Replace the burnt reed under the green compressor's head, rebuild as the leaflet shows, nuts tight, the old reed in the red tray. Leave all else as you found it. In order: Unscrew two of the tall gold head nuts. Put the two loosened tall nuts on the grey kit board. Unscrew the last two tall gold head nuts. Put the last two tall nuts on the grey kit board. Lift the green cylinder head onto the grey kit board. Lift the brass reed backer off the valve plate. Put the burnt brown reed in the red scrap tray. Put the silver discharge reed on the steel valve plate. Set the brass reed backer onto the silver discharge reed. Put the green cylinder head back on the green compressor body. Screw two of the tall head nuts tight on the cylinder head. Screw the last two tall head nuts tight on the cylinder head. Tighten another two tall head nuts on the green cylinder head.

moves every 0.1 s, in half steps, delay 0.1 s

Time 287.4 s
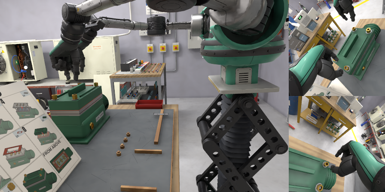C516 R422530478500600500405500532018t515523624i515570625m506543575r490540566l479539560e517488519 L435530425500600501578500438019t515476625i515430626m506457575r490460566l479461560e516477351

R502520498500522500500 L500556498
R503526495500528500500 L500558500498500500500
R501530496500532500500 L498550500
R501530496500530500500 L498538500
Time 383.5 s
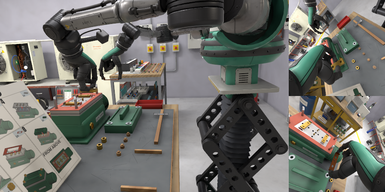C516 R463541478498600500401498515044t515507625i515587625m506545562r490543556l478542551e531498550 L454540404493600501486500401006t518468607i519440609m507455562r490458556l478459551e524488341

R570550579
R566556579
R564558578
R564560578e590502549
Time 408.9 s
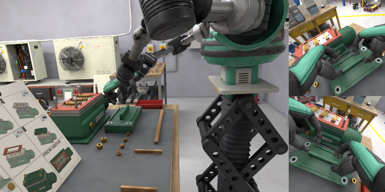C516 R476570476495593464401501515028t515525624i524568625m506569625r490540566l478539559e549515561 L470565454507594532595503469028t515475624i524432626m506432625r490460566l479461560e513491353

L508526503503478495500
L506518501501486496500e495510509
hold
L500502500500498500500
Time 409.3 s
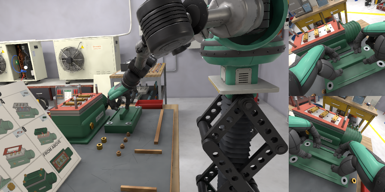C516 R476570476495593464401501515028t515525624i524568625m506569625r490540566l478539559e549515561 L472571454506593536599500484028t515475624i524432626m506432625r490460566l479461560e512496355

hold
hold
R498508500 L500508500
R496516501500500502500 L500518500
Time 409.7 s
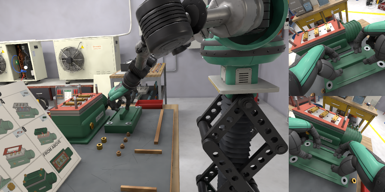C516 R476570476495593464401501515028t515525624i524568625m506569625r490540566l478539559e549515561 L472571454506593536599500485028t515475624i524432626m506432625r490460566l479461560e512496355

R496528503 L500528500500502500500
R498532502 L500532500
R500530500 L500530498
R500522500 L500522498
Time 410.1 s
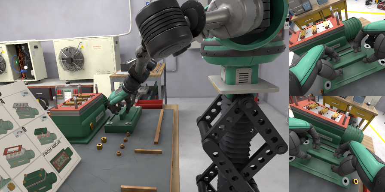C516 R475574476494593464401500515028t515525624i524568625m506569625r490540566l478539559e550517561 L472575455506593536599500484028t515475624i524432626m506432625r490460566l479461560e512499356

R500512502 L500512500
hold
R500500500
Rt500502500i500497500m500498500 Lt500498500i500504500m500503500
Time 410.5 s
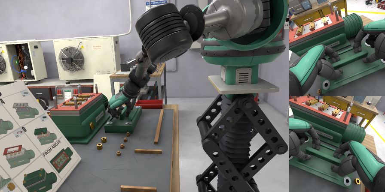C516 R475578476494593464401500515028t515525624i524568625m506569625r490540566l478539559e550518560 L472580454506593536599500484028t515475624i524432626m506432625r490460566l479461560e512501357

Rt500504500i500495500m500496500 Lt500495500i500506500m500505500
Li500506500m500505500
Rt500504500i500495500m500496500 Lt500496500i500506500m500505500
Rt500503500i500495500m500496500 Lt500497500i500506500m500505500
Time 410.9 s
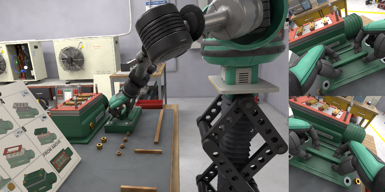C516 R475578476494593464401500515021t515529624i524564625m506565625r490540566l478539559e550518560 L472580454506593536599500484019t515470624i524438626m506436625r490460566l479461560e512501357

Rt500503500i500495500m500496500 Lt500497501i500506500m500505500
Rt500503500i500495500m500496500 Lt500497500i500502499m500506499
Rt500503500i500499499m500496500 L502500500t500496500m500501500
Rt500503500i500500499m500496500 Lt501491497i499507498m500504498
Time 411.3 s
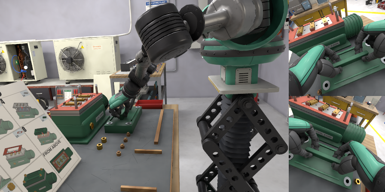C516 R475578476494593464401500515013t515532624i524559626m506560625r490540566l478539559e550518560 L472579454506593536599500484012t515468625i524441626m506441626r490460566l479461560e512501357

Rt500499500m500495500 Lt503473489i497516494m499513493r500500498l500500498
Rt501516494i498490497m499493496r500500498l501500499 Lt505460478i495525489m498521488r500500497l501500497
Rt504533484i497481493m499485491r500500497l501500497 Lt506456473i494527487m498524486
Rt507545473i495476489m498479486 Lr500500497l501499497
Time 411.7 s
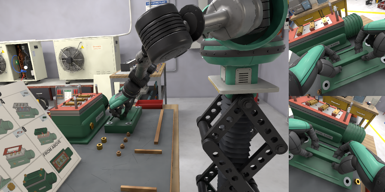C516 R475578476494593464401500515009t515534624i523558625m506558625r490540565l479539559e550518560 L472580454506593536599500484008t515465624i524442626m507442625r490460564l479461557e512501357

Rt506543474r500500497l501500497 Lr500500497
R502498500i494477489m498479488r500500497l501500498 Ll500500498
Rl501500498 Lr500500497l500500498
Rr500500497l500500498 L502498500
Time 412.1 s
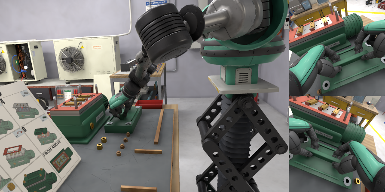C516 R475578476494593464401500516007t516535623i525558625m507558624r490540562l479539555e550518560 L472580454506593536599500485007t515465624i525442626m506442625r490460561l479460555e512501357

R502494500502500502500e496492503 L502494500500500502500r500499497l500499498
R504490501503500504500t507542475i495476488r500501497l500500498 L504490499501500504500
R504484501501500506500 L504484499501500506500
R506478499501500506500 L506476499501500506500r499499498l500499498e501488496
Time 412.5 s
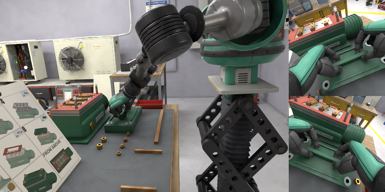C516 R475578476493593465401499516007t515536623i524558625m506558625r490540559l479539554e549518560 L472580454505593536599501485007t515464624i525442626m506442625r491459558l479460553e512501356

R506468499501500506500r500501498l500501499 L506468499501500506500
R506458499 L506458499
R504452499 L502452500t507456473r500498499
R504458499t506543474i494477489r499501499l500501499 L504448497
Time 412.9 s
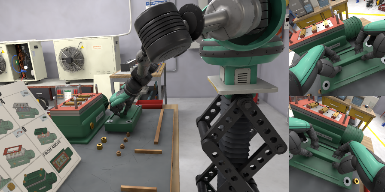C516 R475575476491593466401496516007t515535623i525557625m506558625r491541557l479540552e550518561 L472576454502593536599504485008t515465624i525443626m506442625r490458556l478459551e512500356

R504460501 L504460497500502502500
L502472498
Ri496476488r500502499l500501500
hold
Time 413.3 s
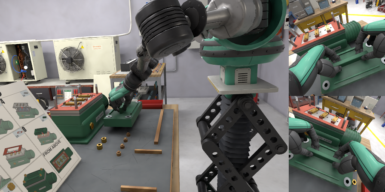C516 R475570476490593465401496516007t514535623i522558625m505558625r490542556l478541551e550516562 L472572454502593536599504484008t515465624i525442626m506442626r490457556l478459551e512498354

L504484497
R504478499 L503478495
R504468497 L503468493
R503450493 L502450490
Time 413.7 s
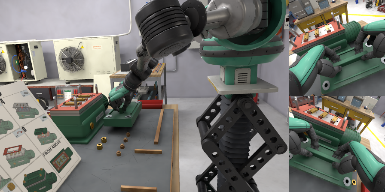C516 R475570476490593466401496516007t515535623i525557625m506558625r490543556l478542551e550516562 L472572454502593536599504484008t515465624i525443626m506442626r490457556l478459551e513498354

R503434492 L500434488
R500416488e484472498 L500416486e512458482
R500404486e479466497 L499404482e515452480
R500396484e477462495 L499396482e519450477
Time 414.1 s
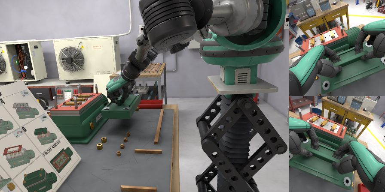C516 R474559474490593466401496516007t515535623i525557625m506558625r490543556l478542551e548513561 L471560452502593536599504485007t515465624i525443626m506443626r490457556l478459551e514493351

R500396484e477462493 L497396480e521454479
R496396484e474462490 L495396481e521456481
R489398483e469462484 L489398479e518460483
R473406482e464464477 L473406480e515466490
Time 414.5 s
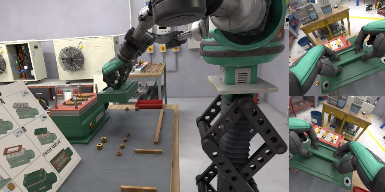C516 R473541470490593466401496516007t515535623i525557625m506557625r490543556l478542551e543506560 L469542449502593536599504485007t515465624i525443626m506443626r490457556l478459551e518484347

R453418483e461468469 L452418479e510472499
R435440481e458476462 L432440480e497482507
R423462483e459484457 L420460481e488490516
R417478486e461492455 L415478482500502500500e481496523
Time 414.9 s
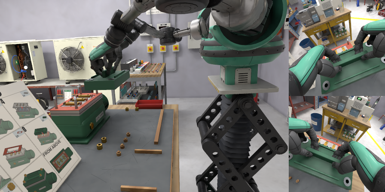C516 R464529467491593466401496516007t515535623i525557625m506557625r490543556l478542551e535501554 L460531445502593536599504485007t515465624i525443626m506443625r490457556l478459551e520479346

R415484488e463494453 L415486484e478498528
R417488488e464494451 L417488484e476502530
R422488489e468492448 L421486485e479502533
R434486490499502504500e473492451 L431484486e480502531
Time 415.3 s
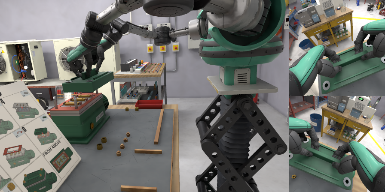C516 R443529463492594466401497516007t515535623i525557625m506557625r490543556l478542551e527500544 L439531442503593535599503484007t515465624i525443626m506443625r490457556l478459551e515479351

R448484491e478492459 L448484489e482502527
R467484495e483494470 L466484491e487502518
R484482498e491494483 L483482494e492502511
R498482500e495494491 Le499498506
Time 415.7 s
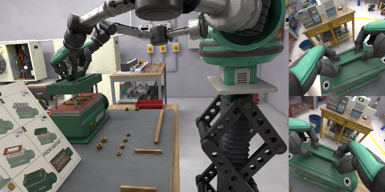C516 R432530461491593466401497517007t515535623i525557625m506557625r490543556l478542551e523499535 L428532440503593536599503484007t515465624i525443626m506443626r490457556l478459551e511480357

R507480503e500494500
Re500496502
hold
hold
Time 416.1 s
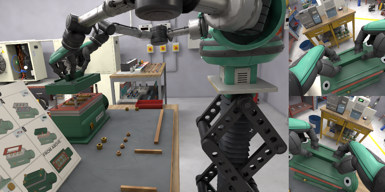C516 R431529461490593465402496517007t515535623i525557625m506557625r490543556l478542551e522499534 L427531440502593536599504484007t515465624i525443626m506443626r490457556l478459551e511480357

hold
R512482502
R516478502
R518476501
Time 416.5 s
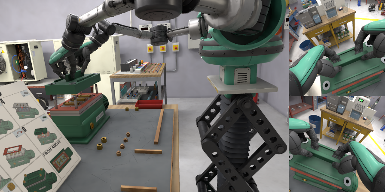C516 R431530461490593465402496517007t515535623i525557625m506557625r490543556l478542551e522499534 L427531440502593536599504484007t515465624i525443626m506443626r490457556l478459551e511480357

hold
hold
R510482503500498500500
hold
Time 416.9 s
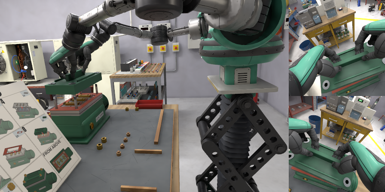C516 R432529461490593465402496517007t515535623i526557625m506557625r490543556l478542551e522499534 L427531440502593536599504484007t515465624i524443626m506442626r490457556l478459551e511480357

R510482503
R508484503498498502500 L508486499498498500500
R508486503498496502500 L508490499498494500500
R507490505498494500500 L508492499498492500500
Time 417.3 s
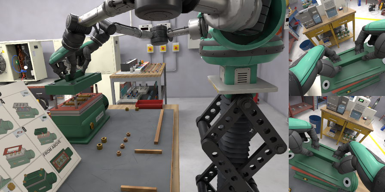C516 R432529461490593465401496516007t515535623i526557625m506557625r490543556l478542551e522499534 L427532440503594535599503485007t515465624i524443626m506442626r490457556l478459551e511480357

R507490503498492500500 L508490499498494500500
R505488503496494501500
R507486503 L508484497498498502500
R508484503498496500500
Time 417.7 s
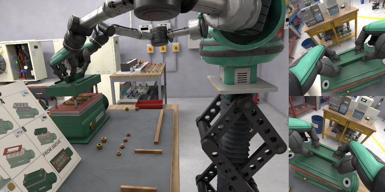C516 R431531462492593463401497513007t516535623i526557625m506557625r490543556l478542551e523500534 L427533440502594534599502488007t514465624i525443626m506442626r490457556l478459551e510480358

hold
hold
hold
R510480503500498502500
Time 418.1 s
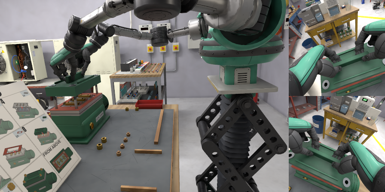C516 R431531462493593463401497512007t516535623i526557625m506557625r490543556l478542551e523500534 L427533440501594534599503489007t514465624i525443626m506442626r490457556l478459551e510480358

R510478503500496502500 L510480497500498502500
hold
hold
L510482497500500500500
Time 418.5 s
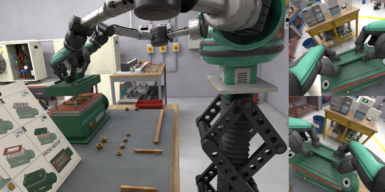C516 R431531462493593463401497511007t516535623i526557625m506557625r490543556l478542551e523500534 L427533440501594534599503489007t514465624i525443626m506442626r490457556l478459551e510480358

hold
hold
hold
R510482503 L510484499
R510486503 L510486499
